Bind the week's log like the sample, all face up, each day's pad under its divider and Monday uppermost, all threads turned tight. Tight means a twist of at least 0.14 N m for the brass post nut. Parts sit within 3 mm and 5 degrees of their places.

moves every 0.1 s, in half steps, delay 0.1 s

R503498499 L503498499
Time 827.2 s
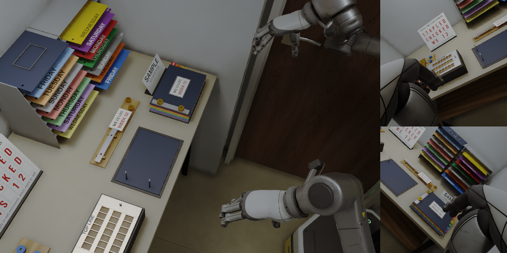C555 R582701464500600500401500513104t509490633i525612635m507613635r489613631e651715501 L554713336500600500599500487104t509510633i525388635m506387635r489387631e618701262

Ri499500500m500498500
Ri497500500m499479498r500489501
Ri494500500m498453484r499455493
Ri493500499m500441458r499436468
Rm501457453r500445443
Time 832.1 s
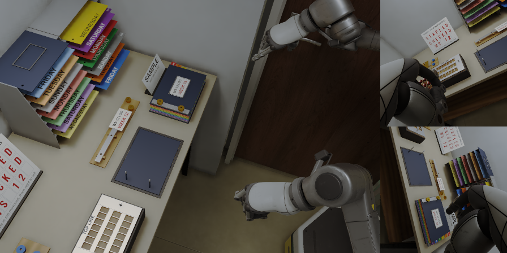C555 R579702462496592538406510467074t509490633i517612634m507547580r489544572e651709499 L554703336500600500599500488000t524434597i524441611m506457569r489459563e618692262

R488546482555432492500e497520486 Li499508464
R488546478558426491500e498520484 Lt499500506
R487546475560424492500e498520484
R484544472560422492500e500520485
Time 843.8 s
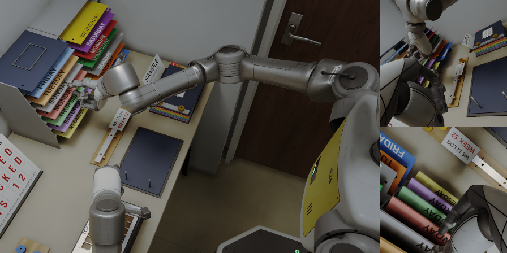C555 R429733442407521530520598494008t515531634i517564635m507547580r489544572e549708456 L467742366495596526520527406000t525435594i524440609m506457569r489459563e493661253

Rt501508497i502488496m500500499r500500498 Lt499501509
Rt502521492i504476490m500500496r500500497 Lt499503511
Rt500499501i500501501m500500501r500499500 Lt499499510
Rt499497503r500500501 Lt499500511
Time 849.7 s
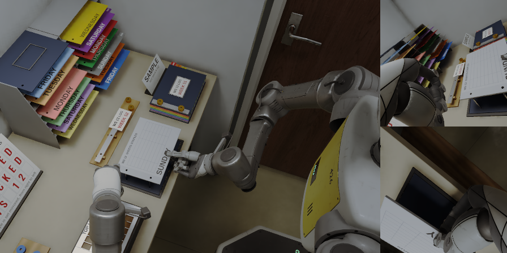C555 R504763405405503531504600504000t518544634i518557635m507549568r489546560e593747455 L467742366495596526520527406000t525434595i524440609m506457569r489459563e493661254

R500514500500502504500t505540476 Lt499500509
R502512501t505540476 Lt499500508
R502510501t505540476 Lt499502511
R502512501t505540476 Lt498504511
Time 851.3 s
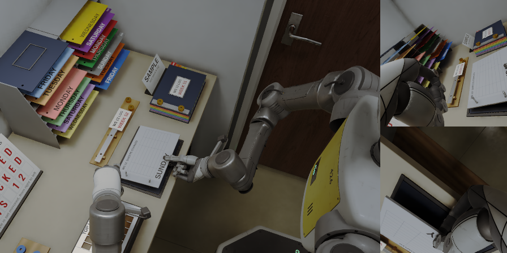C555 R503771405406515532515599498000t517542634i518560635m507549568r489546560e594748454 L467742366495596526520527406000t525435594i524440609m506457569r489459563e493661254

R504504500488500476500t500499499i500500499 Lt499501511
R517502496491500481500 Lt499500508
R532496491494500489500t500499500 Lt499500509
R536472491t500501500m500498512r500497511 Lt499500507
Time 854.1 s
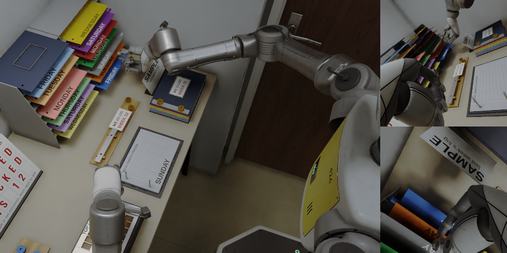C555 R457747496407521530520598494000t517539635i518562636m507547580r489543572e585710483 L467742366495596526520527406000t525434595i524440610m506457569r489459563e493661254

Lt499500508
Lt499500509
Lt499501510
R502500496
Lt499500508
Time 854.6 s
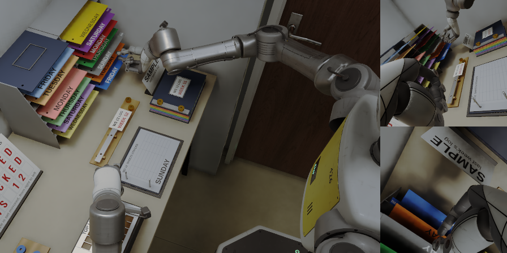C555 R457747496407521530520598494000t517539635i518562636m507547580r489543572e585710483 L467742366495596526520527406000t525434595i524440610m506457569r489459563e493661254

Lt499501508
Lt499500509
Lt499502510
Lt499502508
R494498498 Lt499502510
R482498497499500502500 Lt499500509
R473498497
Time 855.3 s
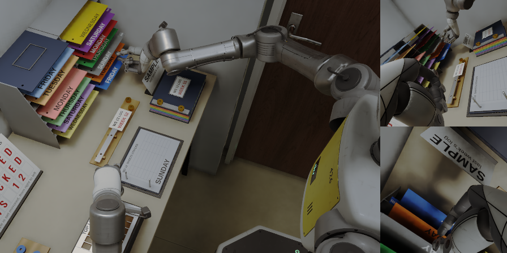C555 R456748496407521530520598494000t517539635i518562636m507547580r489543572e584710483 L467742366495596526520527406000t525435595i524441609m506457569r489459563e493661254

R472498499
R478498502 Lt499501507
R481496503 Lt499500509
R483496504 L503498499t499501507
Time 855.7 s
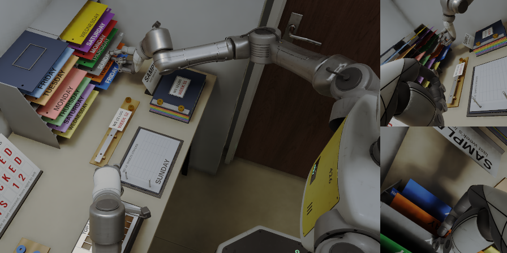C555 R450748497407520530519598494000t517539635i518562636m507547580r489543572e579710480 L467742366495596526520527406000t525434595i524441609m506457569r489459563e493661254

R487498505 Lt499500510
R490498502 Lt499501508
Lt499500510
Lt499501508
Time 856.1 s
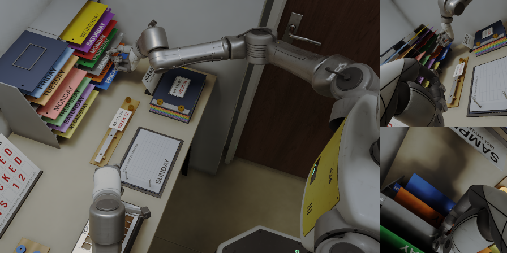C555 R447748498407520530519598494000t517539635i518562636m507547580r489543572e575709479 L467742366495596526520527406000t525434595i524440609m506457569r489459563e493661254

Lt498504510
Lt499502510
Lt499502508
Rt501502500i500498500 Lt499500508
Rt501506500i500495500
R503496499i500494500
Rt501505500i501494500 Lt499500510
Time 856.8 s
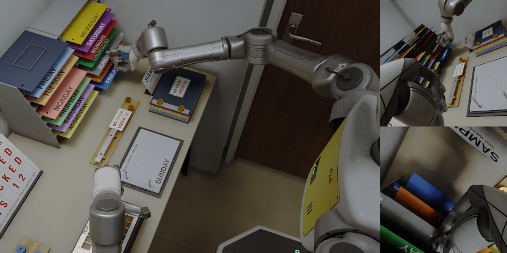C555 R447748498407520530519598494000t517541635i517561636m507547580r489543572e575709479 L467742366495596526520527406000t525434594i524441609m506457569r489459563e493661254

Rt501512496i502487495m500500499r500500499 Lt498504511
Rt503528486i506472485m500500497r500500497 Lt499500508
Rt506543474i509461473m500500496 Lt498504511
Rt506544473i509462473r500500497 Lt499500508
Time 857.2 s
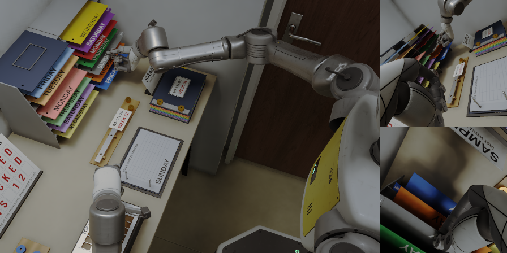C555 R447748498407520530519598494000t517543635i518555636m507547579r489543571e575709479 L467742366495596526520527406000t525434594i524441609m506457569r489459563e493661254

Rt506543474i509459472m500500497r500500497
R505498498t506541475m500500497r500500497 Lt499501509
R518498494501498503500t506540476m500500497r500500497
R535496489502498505500t505540476m500500497r500501497 Lt498503511
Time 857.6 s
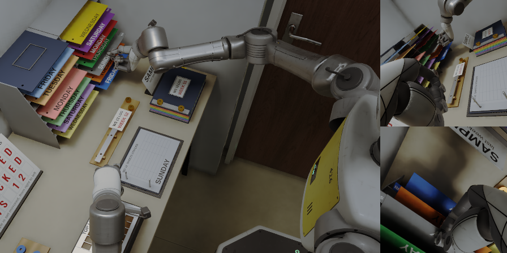C555 R448748498407520530519598494000t518547633i518557635m507547575r489543567e575709479 L467742366495596526520527406000t525435594i524440609m506457569r489459563e493661254

R561494482503500508500t505540476m500500497r500501497 Lt499499510
R582492475503500508500t505540476m500500497r500501497e577522523 Lt499500510
R597490471t505540476m500500497r500501497e587518525 Lt499500508
R604488467500500504500t505540476m500500497e590510524 Lt499502508
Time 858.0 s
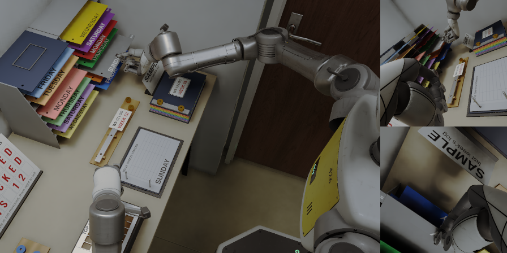C555 R459747494406516530515599496000t518547633i518557635m507547571r489544563e588712483 L467742366495596526520527406000t525434595i524440610m506457569r489459563e493661254

R603490465t505540476m500501498r500501499e589502521 Lt499500509
R600494463t505540476m500501498r500502499e582500517 Lt499501510
R587498452t505540476e565504510 Lt499499509
R572498437t505540476e546514499 Lt499500509
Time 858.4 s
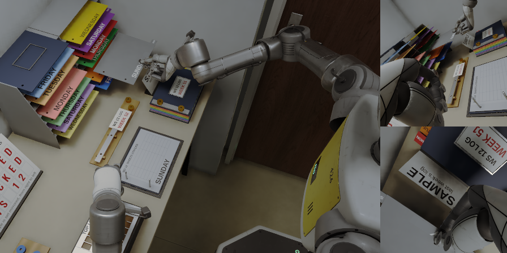C555 R480745487406514530513599496000t518547633i518557635m507548568r489546561e607713488 L467742366495596526520527406000t525434595i524440609m506457569r489459563e493661254

R551502417503500499500t505540476e518528488 Lt499500507
R536504402t505540476e496540479 Lt499500509
R525506393t505540476e480550470 Lt499501507
R521508392502500501500t505540476 Lt498504510
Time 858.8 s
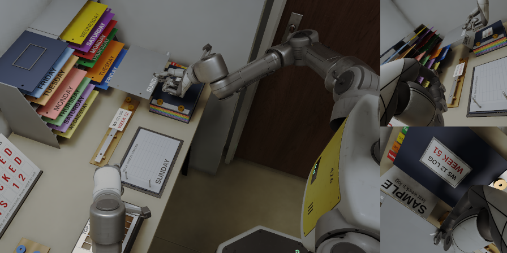C555 R492746470406514530514599497000t518547633i518557635m507549568r489547560e613717486 L467742366495596526520527406000t525434595i524441609m506457569r489459563e493662254

R522508388503500499500t505540476 Lt499502510
R522506390503500499500t505540476 Lt499500510
R522506390t505540476
R522508390502500501500t505540476e455560440
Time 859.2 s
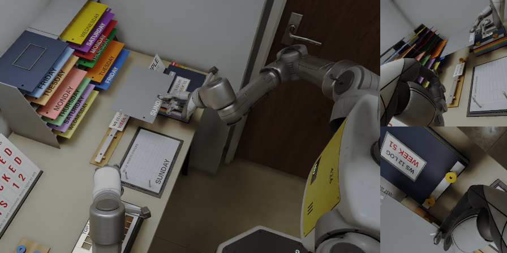C555 R496748448406515530515599498000t518547633i518557635m507549568r489547560e607728479 L467742366495596526520527406000t525434595i524441609m506457569r489459563e493661254

R521508392t505540476e454560433 Lt499501508
R521508392503500499500t505540476i509457471e453554431 Lt498504510
R521506392t505540476e453548426 Lt499502510
R521508396502500501500t505540476 Lt499502508
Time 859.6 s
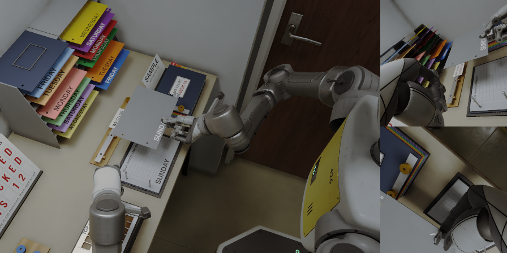C555 R501750422406514531515599500000t518547633i518557635m507549568r489547560e595743462 L467742366495596526520527406000t525434595i524441609m506457569r489459563e493661254

R517518416502500501500t505540476 Lt499500508
R514528441t505540476
R509536469t505540476 Lt499500508
R505540487t505540476 Lt499500510
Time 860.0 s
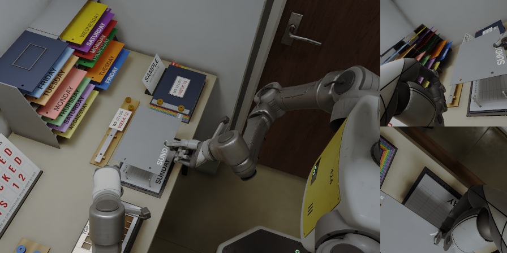C555 R504753407406514531515599501000t518547633i518557635m507549568r489547560e591748453 L467742366495596526520527406000t525434594i524441609m506457569r489459563e493661254

R503538497t505540476 Lt499502509
R503532499t505540476 Lt499502511
R502520501t505540476 Lt499502509
Rt505540476 Lt499502510
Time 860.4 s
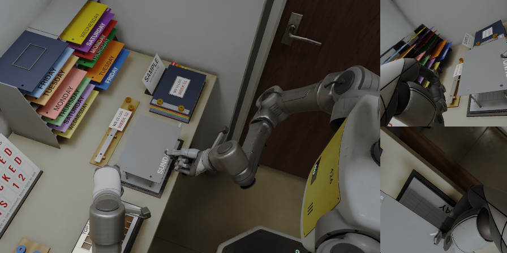C555 R504762405406514531515599501000t518547633i518557635m507549568r489547560e594750451 L467742366495596526520527406000t525434595i524441609m506457569r489459563e493662254

Rt505540476 Lt498504510
Rt505540476 Lt499500508
Rt505540476 Lt499500509
Rt505540476
R504498502t505540476 Lt498503510
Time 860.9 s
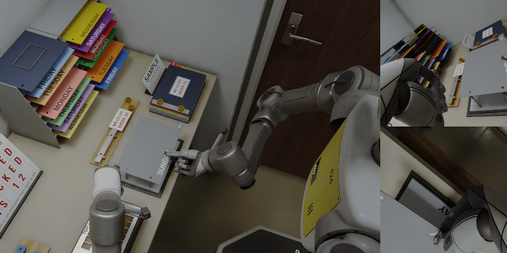C555 R504763405406514531515599501000t518547633i518557635m507549568r489547560e594750451 L467742366495596526520527406000t525434595i524440610m506457569r489459563e493662254

R503498503t505540476 Lt499500509
Rt505540476 Lt499501508
Rt505540476 Lt499501510
Rt505540476 Lt498504510
Rt505540476
R501500498499500497500t505540476
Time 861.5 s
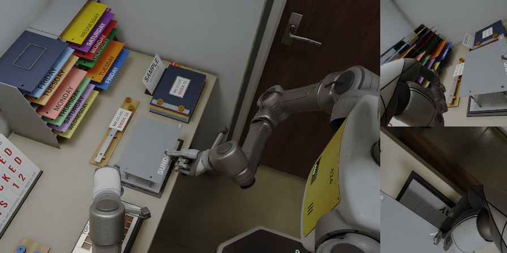C555 R504763405406514531515599501000t518547633i518557635m507549568r489547560e595750452 L467742366495596526520527406000t525435595i524441610m506457569r489459563e493662254

R497508497496502494500t505540476 Lt499499510
R496512498497502492500t505540476 Lt499500508
R498512499t505540476 Lt499500507
R502512501499500497500t505540476 Lt499500507
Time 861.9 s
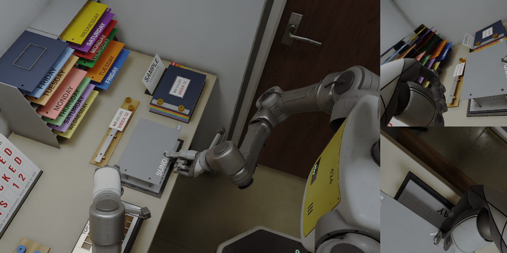C555 R503765405407518531519598499000t518547633i518557635m507549568r489547560e594750451 L467742366495596526520527406000t525434595i524441609m506457569r489459563e493662254

R502512501t505540476
R502514501t505540476
R503516499t505540476
R504514500t505540476
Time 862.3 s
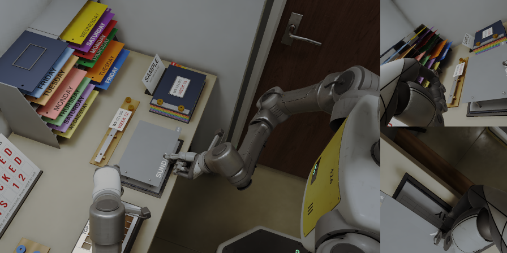C555 R503768405407519531520598498000t518547633i518557635m507549568r489547560e595750451 L467742366495596526520527406000t525434594i524441609m506457569r489459563e493662254

R502506501t505540477
Rt505539477
R502498501t505539477 Lt499500510
Rt505539477
R502502501499500497500t502521491i504476489 Lt499500508
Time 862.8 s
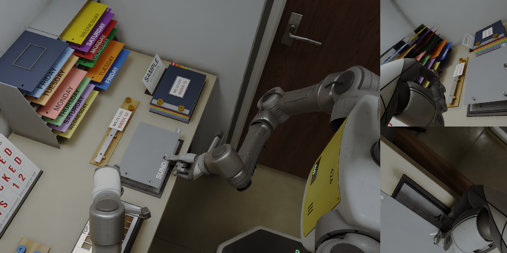C555 R503769405407519531520598498000t518547633i518557635m507549568r489547560e595750451 L467742366495596526520527406000t525434595i524441609m506457569r489459563e493662254

R502506501494500493500t500501500i500499500 Lt499501509
R502510501491500490500t500499500i500501500 Lt499501507
R504512500488500486500 Lt498504510
R512510496490500487500t500500499i500500499 Lt499502510
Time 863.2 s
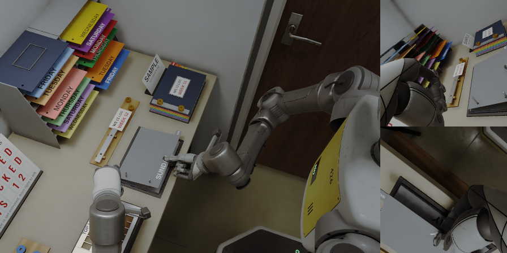C555 R503772405408526530525597494000t517544634i518559636m507548568r489547560e595750451 L467742366495596526520527406000t525434595i524441609m506457569r489459563e493662254

R529506493494500489500i500500499 Lt499501509
R537482489498500495500t500498499i500503499e511510494 Lt499500508
R534446490501500503500
R514420497503500508500t500497500m500500501 Lt499500509
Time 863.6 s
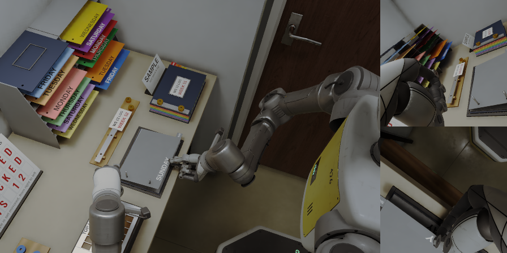C555 R509768403410532529530595490000t517543633i518561635m507548568r489547560e596751450 L467742366495596526520527406000t525434594i524441609m506457569r489459563e493662254

R488408508504502510500t499497501i499501501m500500502r500498505 Lt499501508
R453420524502502510500m500499508 Lt499501510
R419446540501500507500m500499505r500499506e447466517 Lt499501508
R398466553502500505500m500499508r500499506e450462521 Lt499500509
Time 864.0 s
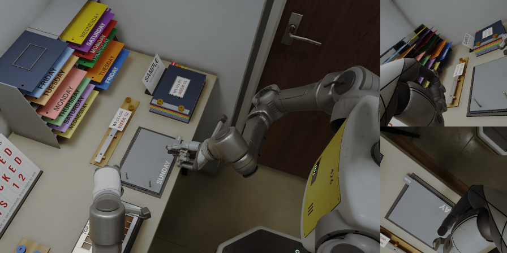C555 R503753406408526530525597492000t517540634i517563636m507548572r489545564e590748451 L467742366495596526520527406000t525434595i524441609m506457569r489459563e493662254

R389476558502500505500t500499500m500500506r500499505e450458522 Lt499501508
R384478560r500499504e447456519 Lt499500509
R384478560500500504500r500499502 Lt499501508
R387482559500500504500m499500501 Lt498503510
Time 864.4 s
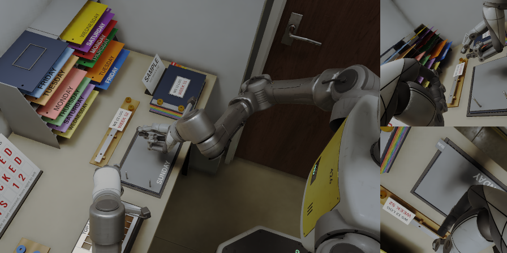C555 R479748418408524530522597493000t517539634i517562636m507547579r489544570e579740456 L467742366495596526520527406000t525434595i524440610m506457569r489459563e493662254

R390488556 Lt498504511
R396498552501498503500 Lt499500508
R403508551e457472489 Lt499500509
R411520548
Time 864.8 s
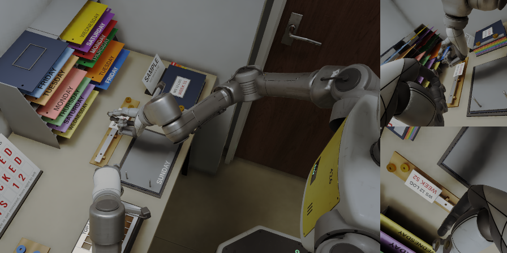C555 R456747430407521531521598494000t517539634i517562636m506547580r489543571e568730457 L467742366495596526520527406000t525435595i524441610m506457569r489459563e493661254

R420530543499500502500 Lt499501510
R433530537
R447528528 Lt499501507
R467518517 Lt499502508
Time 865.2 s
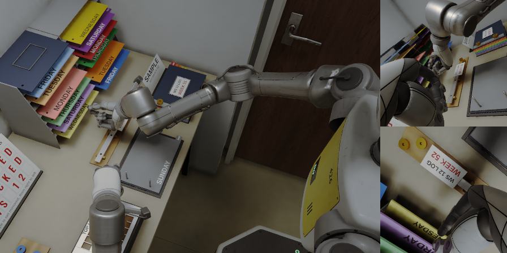C555 R439753439407521531520598493000t517539634i517562636m506547580r489543571e560726453 L467742366495596526520527406000t525434595i524440610m506457569r489459563e493661254

R488508508 Lt499500509
Lt499500507
Lt499500509
Lt499501507
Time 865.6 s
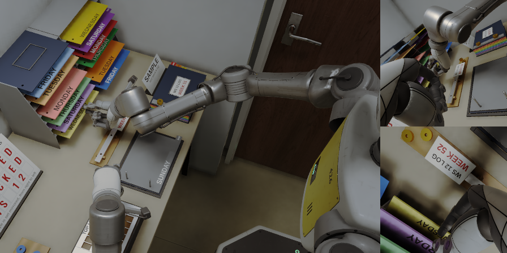C555 R436755440407521531520598493000t517539634i517562636m506547580r489543571e557725452 L467742366495596526520527406000t525434595i524441609m506457569r489459563e493661254

R497500503 Lt499500509
R487502505 Lt499500507
R482502506502498501500 Lt499500509
R482500506 Lt499501507
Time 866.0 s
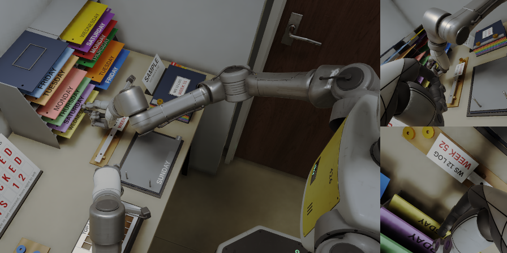C555 R433755441407521530520598494000t517539634i517562636m506547580r489543571e556724451 L467742366495596526520527406000t525434595i524441609m506457569r489459563e493661254

R484498507 Lt498504510
R484496507 Lt499501510
R485496505 Lt499500508
R488498504
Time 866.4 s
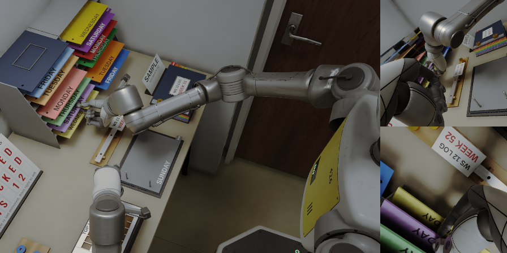C555 R430755442407520530520598494000t517539634i517562636m506547580r489543571e554723450 L467742366495596526520527406000t525434595i524441609m506457569r489459563e493661254

R494500504 Lt499500509
Lt499500508
Lt498504510
Lt499501510
Lt499501508
Rt500503500i500496500 Lt499500509
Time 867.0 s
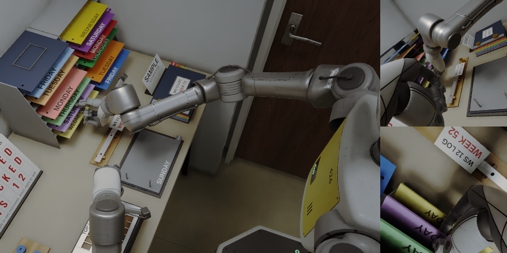C555 R428755443407520530520598494000t517539634i517562636m506547580r489543571e552722449 L467742366495596526520527406000t525434595i524441609m506457569r489459563e493661254

Rt501504500i501494500 Lt499501508
Lt499500509
Rt500504499i501495498 Lt499502510
Rt502520492i504480490m501500498r500500498 Lt499502508
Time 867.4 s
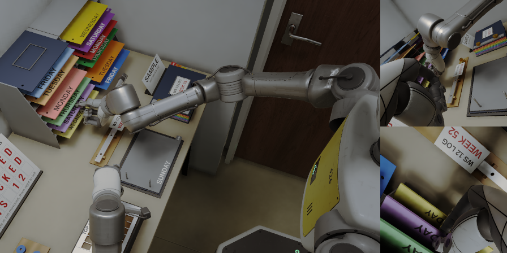C555 R428755443407520530520598494000t517540635i518558636m506547580r489543571e552722449 L467742366495596526520527406000t525433595i524441609m506457569r489459563e493661254

Rt504535481i507466479m501500496r500500497 Lt499501509
Rt506542475i509461473r500500497 Lt499501508
Rt506540476i509462474m500500497r500500497 Lt498504511
Rt505540477i509461474m500500497r500500497 Lt499502510
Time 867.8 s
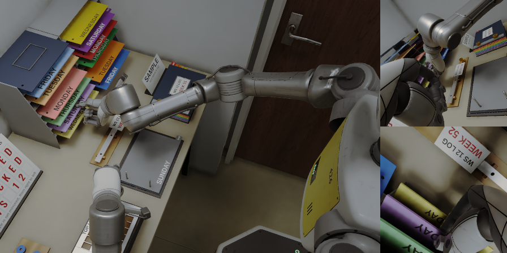C555 R428755443407520530520598494000t517543633i518556635m507547576r489543568e552722449 L467742366495596526520527406000t525434594i524441609m506457569r489459563e493661254

R510498498499500502500t505539477m500500497r500500497 Lt499503510
R525496493500502504500t505539477m500500497r500501497 Lt499500510
R547494487502502512500t505539477m500500497r500501497
R569494479504500517500t505539477i509460473m500500497r500501497e557548519 Lt499501510
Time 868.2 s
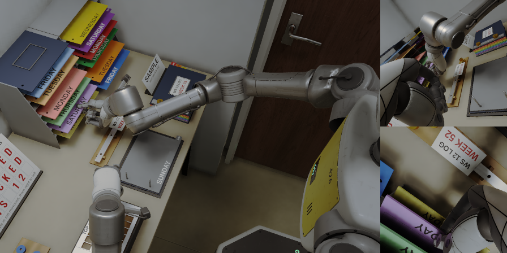C555 R431755442407518531517598494000t518544633i518557635m507547573r489544564e554723450 L467742366495596526520527406000t525434595i524441610m506457569r489459563e493661254

R586492475505500519500t505539477m500500497r500501497e571556521
R597490471507500520500t505539477m500500497
R602490468506500518500t505539477m500501498r500501499 Lt499500507
R603492467t505539477m500501498r500502499
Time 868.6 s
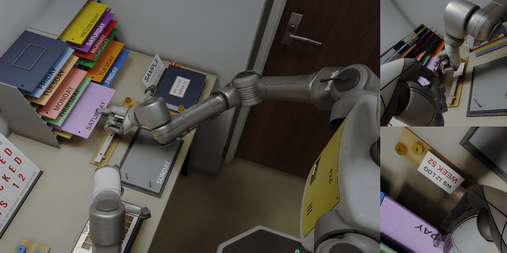C555 R449753436405505531505600498000t517543633i518556635m507548569r489545561e568733455 L467742366495596526520527406000t525434595i524441610m506457569r489459563e493661253

R601494466t505539477 Lt498504510
R598494461t505539477e554532501 Lt499500510
R594494455502502501500t505539477e547532491 Lt499500507
R591494447504502500500t505539477e539530484
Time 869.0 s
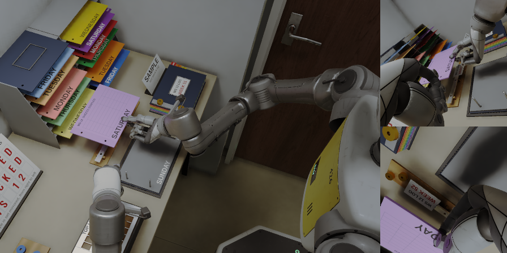C555 R470752428405503531503600499000t517543633i518556635m507549568r489547560e583741458 L467742366495596526520527406000t525434595i524441610m506457569r489459563e493662254

R589496442504500500500t505539477e534530480 Lt499500509
R588496439504500500500t505539477 Lt499500508
R588496439504500500500t505539477 Lt499500509
R586496438t505539477 Lt499501507
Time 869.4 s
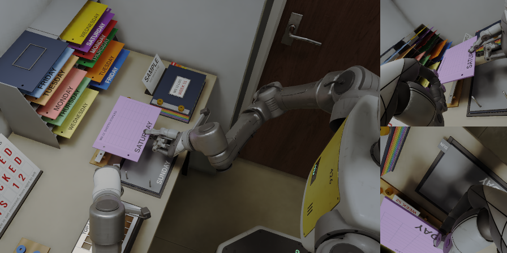C555 R489752416405503531504600501000t517543633i518556635m507549568r489547560e591747454 L467742366495596526520527406000t525434595i524441609m506457569r489459563e493662254

R574504446504500502500t505539477 Lt499502508
R555518460t505540477 Lt499500509
R534530475t505540477 Lt499500508
R518538488t505540477 Lt499500510
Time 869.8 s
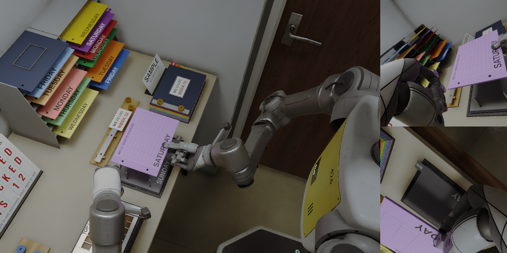C555 R502754406405503531504600503000t517543633i518556635m507549568r489547560e597752449 L467742366495596526520527406000t525434594i524441609m506457569r489459563e493662254

R508538497t505540477 Lt499501508
R504534500t505540477 Lt499502508
R502522501t505540477 Lt499501509
R502510501501500498500t505540477 Lt499502510
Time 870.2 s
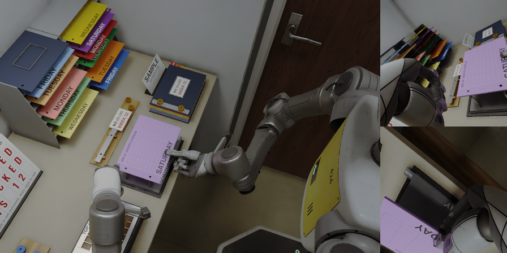C555 R504762405405502531504600503000t517543633i518556635m507549568r489547560e601754448 L467742366495596526520527406000t525434594i524441609m506457569r489459563e493662254

Rt505540477 Lt499502509
R503498499500500500500t505540477 Lt499501510
Rt505540477 Lt499501508
Rt505540477 Lt499500510
R502502501t505540477 Lt499501508
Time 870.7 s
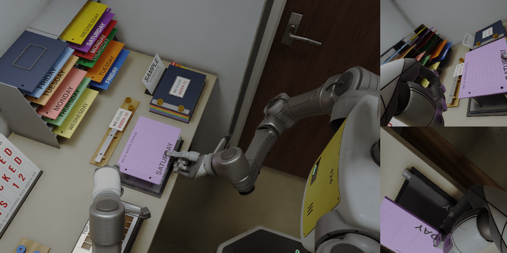C555 R504763405405503531504600504000t517543633i518556635m507549568r489547560e601754448 L467742366495596526520527406000t525434594i524441609m506457569r489459563e493662254

R501510503496500498500t505540477 Lt498504510
R500514504t505540477 Lt499501510
R501512503498500499500t505540477 Lt499501508
R502512501t505540477 Lt498504510
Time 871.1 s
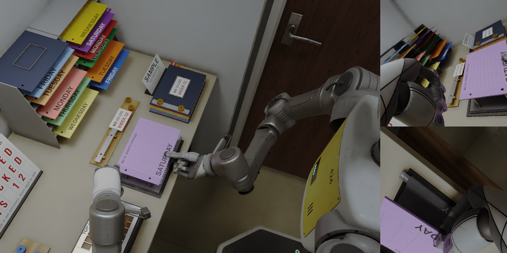C555 R503765405405505531505600502000t517543633i518556635m507549568r489547560e602754448 L467742366495596526520527406000t525434594i524441609m506457569r489459563e493662254

R502512501t505540477 Lt499502510
R502512501t505540477 Lt499501508
R502516501t505540477 Lt498503511
R503514499t505540477i509461474
